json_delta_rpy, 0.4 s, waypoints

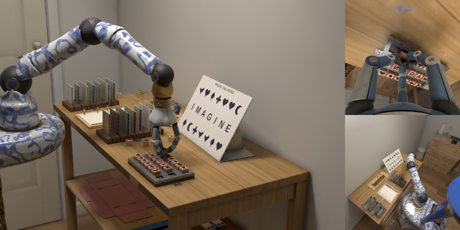R 434 -425 49, 0 -1 -100, -1 -100 1, 20, tips 0 -16 145, 17 9 146, -16 9 145. Base. Camera -286 -1830 679, 45 84 -31, 88 -47 0

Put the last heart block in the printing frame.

{"arm": {"position": {"x": 1.9, "y": -0.4, "z": -5.6}, "rotation": {"roll": -2.8, "pitch": -0.5, "yaw": 0.0}, "grip": 0.03, "thumb": {"thumb_x": 0.0, "thumb_y": 1.6, "thumb_z": -1.1}, "index": {"index_x": -12.5, "index_y": -2.0, "index_z": -5.0}, "middle": {"middle_x": 11.8, "middle_y": -2.3, "middle_z": -5.0}}, "base": {"forward": 0.0, "left": 0.3, "turn_left": 0.0}}
